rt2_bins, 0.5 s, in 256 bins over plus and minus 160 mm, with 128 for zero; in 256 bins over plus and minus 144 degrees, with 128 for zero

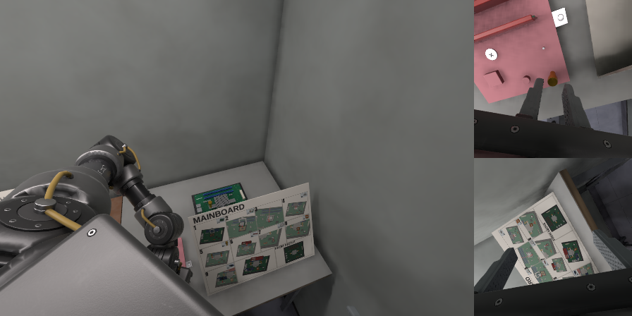R 328 -129 979, 67 53 -51, -51 -16 -84, 110. L 176 314 879, 0 0 -100, 39 -92 0, 28. Base. Head 34 43. Camera 120 45 1625, 60 41 -69, 57 -82 0

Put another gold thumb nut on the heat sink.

0 128 128 128 128 128 128 0 128 127 126 128 128 128 189 128 128 128 128 128
